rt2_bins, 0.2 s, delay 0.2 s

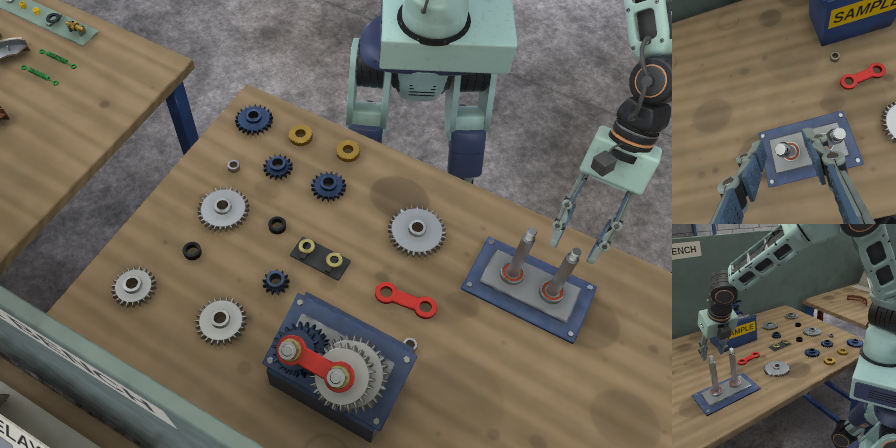R 547 221 198, 42 -20 -88, -45 -89 -1, 50. Base. Camera 1111 -132 1131, -52 -3 -85, -6 100 0

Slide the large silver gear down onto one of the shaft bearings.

0 124 92 129 132 134 128 163 128 128 128
